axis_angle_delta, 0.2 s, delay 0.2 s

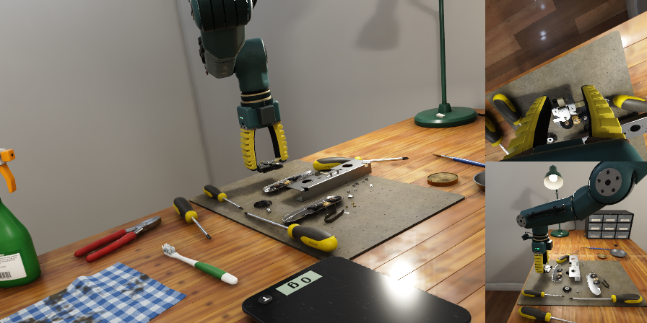R 242 -192 45, 1 0 -100, -17 -98 0, 55. Camera -642 397 356, 83 -49 -27, -55 -82 -17

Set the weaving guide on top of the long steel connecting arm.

position: -4.8 -4.5 2.6; rotation: 0.02 0.10 0.99 4.9; gripper: 5.1
